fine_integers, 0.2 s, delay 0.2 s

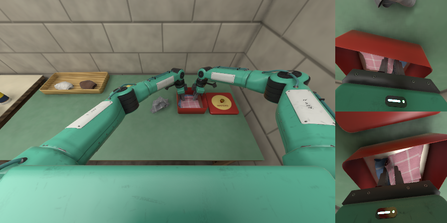R 703 -199 37, -8 16 -98, -100 0 8, 18. L 701 -118 35, -9 -29 -95, 100 0 -9, 17. Base. Head 0 54. Camera 130 -2 664, 58 0 -82, 0 -100 0
70290,-19873,3660,-21709,21751,2639,1829,70067,-11841,3502,20871,21113,-4092,1716,0,0,0,22,9485

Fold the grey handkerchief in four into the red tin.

71165,-19895,3657,-21724,21784,2633,3525,70944,-11762,3495,20781,21209,-4085,3513,1,13,1,30,9484
